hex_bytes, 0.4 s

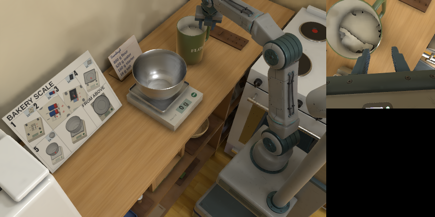R 191 931 1105, 3 94 34, 99 1 -14, 42. Camera 1182, 0 82 58, 100 0 0

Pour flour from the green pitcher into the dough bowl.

9D181B89D7497E29699D1
